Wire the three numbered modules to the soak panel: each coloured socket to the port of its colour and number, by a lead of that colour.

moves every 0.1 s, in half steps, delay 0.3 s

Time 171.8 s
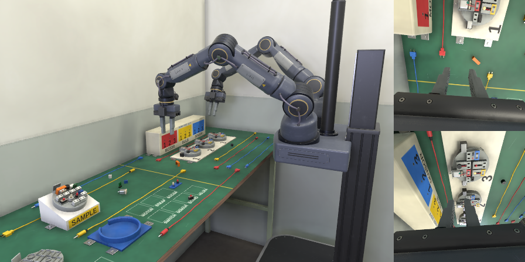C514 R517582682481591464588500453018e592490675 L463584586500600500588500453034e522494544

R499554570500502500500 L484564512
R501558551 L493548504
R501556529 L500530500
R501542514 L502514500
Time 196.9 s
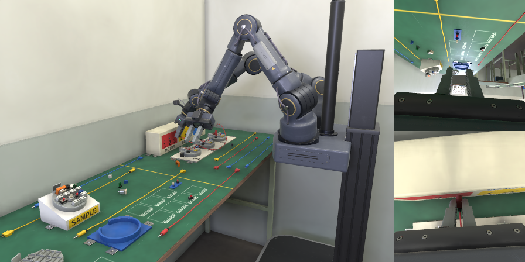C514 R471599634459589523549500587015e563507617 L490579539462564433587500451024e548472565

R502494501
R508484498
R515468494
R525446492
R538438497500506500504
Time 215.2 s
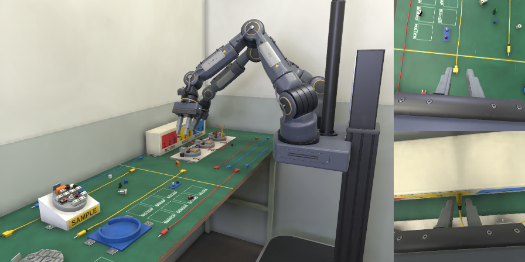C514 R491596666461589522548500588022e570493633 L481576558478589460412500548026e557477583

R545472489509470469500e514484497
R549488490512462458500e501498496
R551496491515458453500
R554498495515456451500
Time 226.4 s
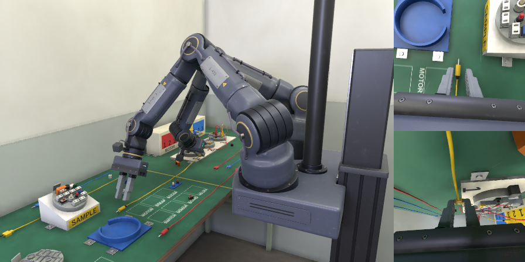C514 R501608590537564567412500548018e512503528 L437607476478589461413500549022e500495497

L503514497
L503524495
L503530495
L504528499
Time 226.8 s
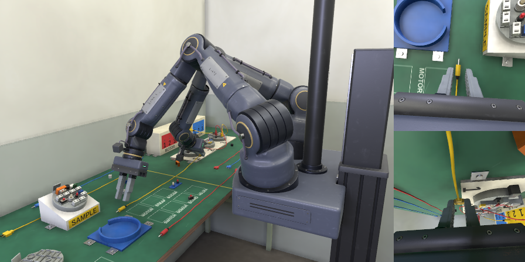C514 R501608590537564567412500548018e512503528 L437608476478589461413500549022e500495497

L504518499
L502510499
L502504499
hold
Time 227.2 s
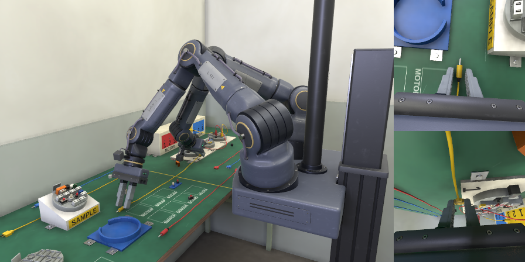C514 R501608590537564567412500548018e512503528 L437614475478589461413500549022e498499499

L502502499500500500478
hold
hold
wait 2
L500502500
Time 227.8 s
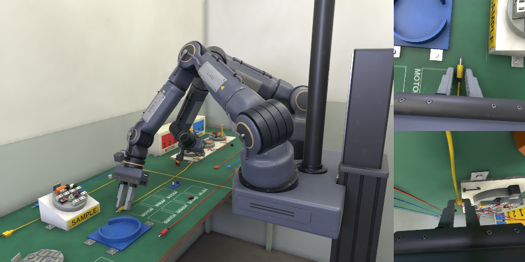C514 R501608590537564567413500548018e512503528 L437615475478589460413500549022e498500499

hold
hold
R499484498 L502486499
R499466496 L502468501
R501440496 L503440503
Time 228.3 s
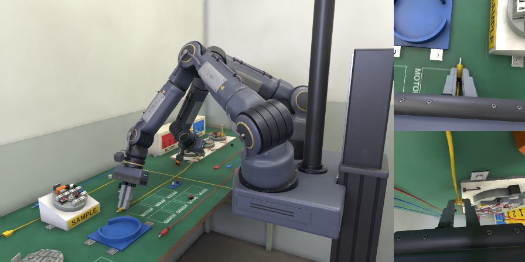C514 R502608590537564567412500548018e512503528 L437615475478589460413500549009e498500499

R500420494 L505418505
R500408494499502502500 L507408504
R502412491497506505500 L507410504498504501500
R505432488496514516500 L507422504498516501500
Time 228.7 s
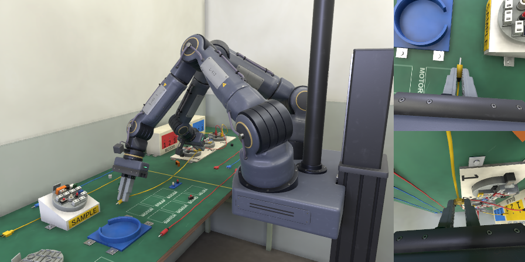C514 R501599590537564567412500548018e515497528 L438606476478589461413500549009e500495497

R512456482493522531500 L512440505500530500500
R519474477489532544500 L514454505500542500500
R520490474484538552500 L517466504498550501500
R521496476483542556500 L517472504498554501500
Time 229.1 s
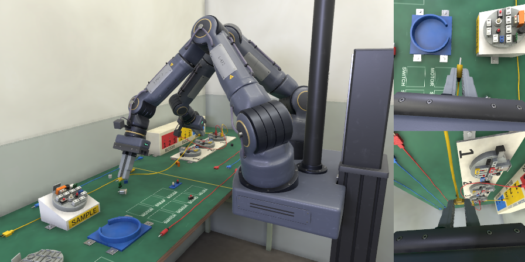C514 R501584588536568564415496553018e525483529 L439590477476589462416500554009e509483491

R523498476483542556500 L517474504500554500500
R523498476483542556500e569458513 L517474502500554500500
R521496478484542558500e571462511 L519474501500554500500
R520494482485540553500 L516476500500550500500
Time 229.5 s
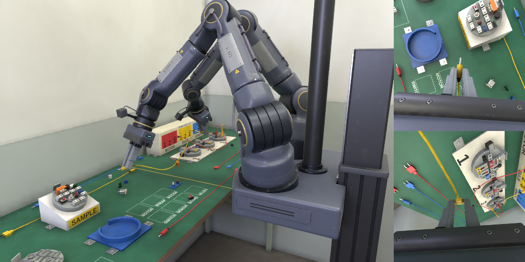C514 R506580582520587546442473577018e539471533 L442581478462589474444500583009e516472483

R519496485486538551500 L515478502500548500500
R513496488489528538500 L513482501500536500500
R510496491492516525500 L508488500500524500500
R505498495497508511500 L504494499
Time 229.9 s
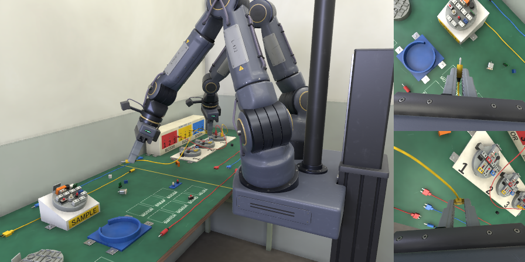C514 R510580578494594532483467593018e554463536 L446576479455589491481500598009e520464470

hold
R502498499500500500500 L501500498500500500500
R502498499
L502498499
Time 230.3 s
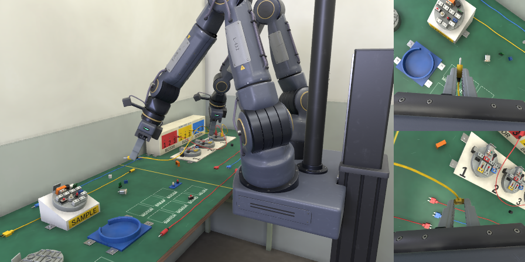C514 R512579577482594529498470595018e562460537 L447574479454589497496501600009e520461461

L502498499 B500498500
B500493500
B500484500
B500475500
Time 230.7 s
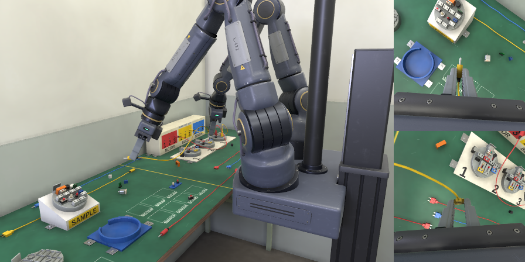C514 R512579577482594529498470595018e562460537 L447574479454589498496501600009e520461461

B500467500
B500460500
B501453500
B501446500
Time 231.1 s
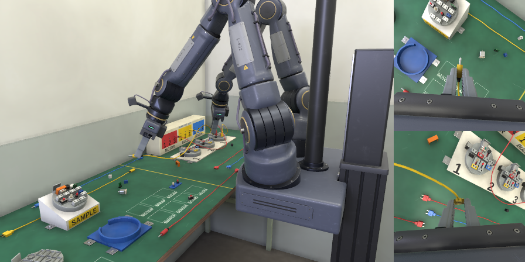C514 R515579584482594530498470595018e565460543 L451574486454589498496500600009e523461467

B500441499
B500436499
B500432500
B501431500
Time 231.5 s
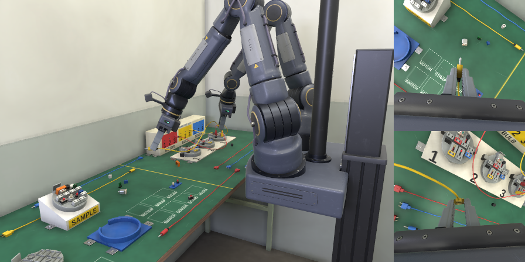C514 R524579600482594529498470595018e574460561 L460574502454589498496501600009e532461485

B501430499
B500431499
B500431500
B501435500
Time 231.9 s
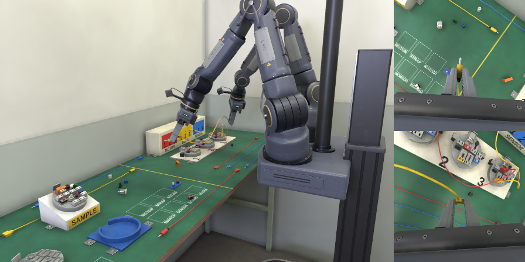C514 R540579629482594529498470595018e588460586 L476574532454589498496501600009e546461510

B501440500
B500443500
B500449500
B500455499
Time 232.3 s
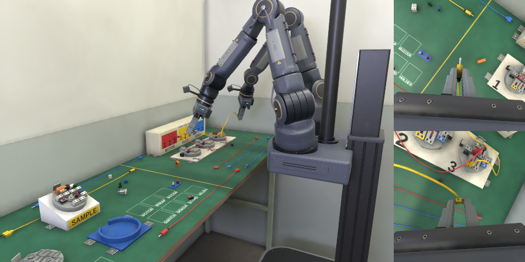C514 R554579655482594529499470595018e602460612 L490574557454589498496501600009e561461536

B500464499
B500472500
B500481500
B500490500
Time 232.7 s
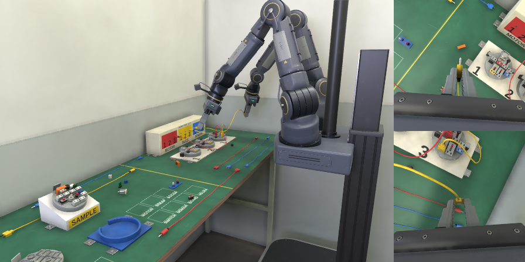C514 R565579674482594529499470595018e614460632 L500574576454589497496501600009e571461556

hold
hold
hold
hold
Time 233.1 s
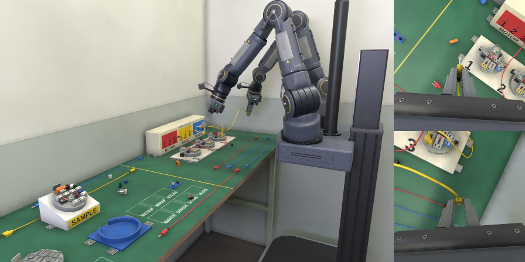C514 R568579680482594529499470595018e618460640 L503574582454589498496501600009e576461564

hold
R488500485499502502500 L490490492500502500500
R470500466498506507500 L474480486500506500500
R448500443497508513500 L452468475500512500500
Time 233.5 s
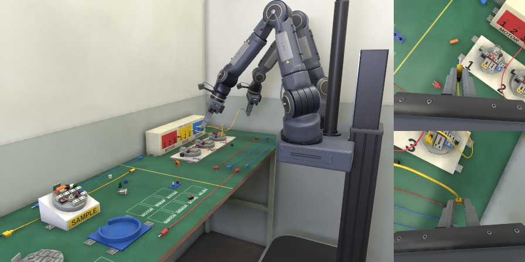C514 R568579680482594529499470595018e618460640 L503574582454589498496501600009e576461564

R428500424496512518500 L438458467500516500500
R417500412495514520500 L428450461500518500500
R414502409495514520500 L421446461501520502500
R412502407493514520500 L421444461501520502500
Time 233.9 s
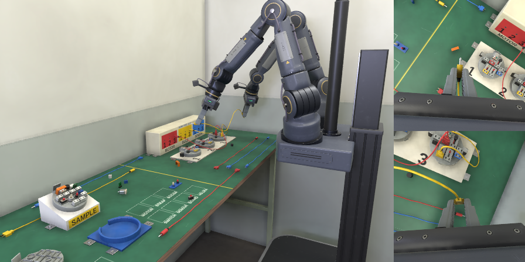C514 R559580671478593529505472596018e614461635 L495569579454589500503501600009e572460557

R413502407493514520500 L423446460500520500500
R411500406493516522500 L421444461500520500500
R412500409495516522500 L422446463501520502500
R415500411495514520500 L422446463501520502500
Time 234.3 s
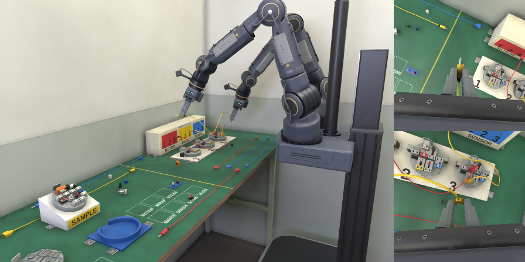C514 R540580651467590528520478595018e606465620 L478557570455589507517501599009e565461541

R415502411493514520500 L424448462498520501500
R412500409493514522500 L422446463498520501500
R412502409493514522500 L424446462501520502500
R420504416495514520500 L429448465501518502500
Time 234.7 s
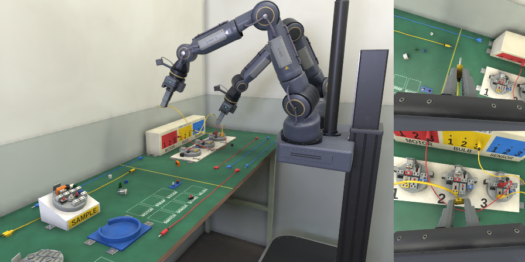C514 R521581631457586529534485593018e599473601 L461546561457589514531500595009e558464534

R428512424494514518500 L434452470501518502500
R445530442496510516500 L451464478498514501500
R466550464 L471476485499508502500
R486564485499502504500 L488484495
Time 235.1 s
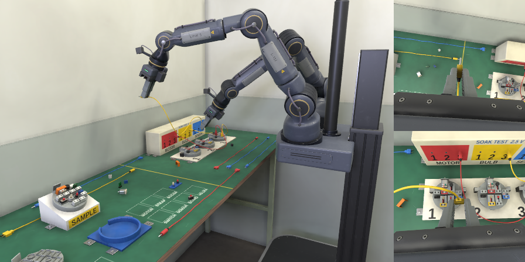C514 R502582611448580531546495589018e595486584 L444535553459589520545500589009e547470533

R499566498
R502554501 L502496499500500500500
R502536501 L504498499
R502516501
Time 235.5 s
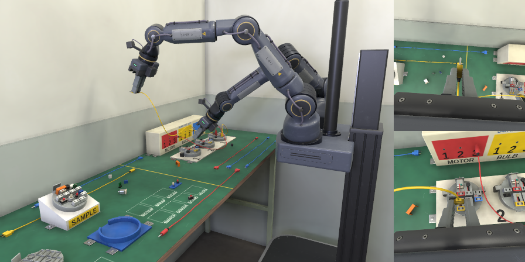C514 R495594604445577532550499587018e590501576 L438531551460589522550501587009e540476532

hold
R504498501
hold
hold
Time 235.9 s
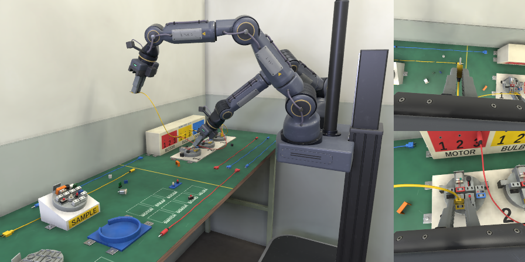C514 R495601605445577532549499587018e588507574 L438531550460589522550501587009e540476532

hold
hold
hold
L505496503
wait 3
R504502501
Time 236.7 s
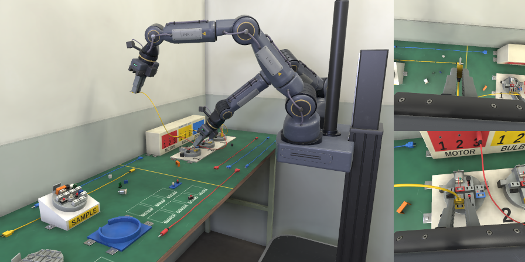C514 R495601605445577532549499587018e588507574 L438531551460589522550501587009e540476532

R506506500501500502500
R508512498
R506514498
R504514499
R502512499 L502498501
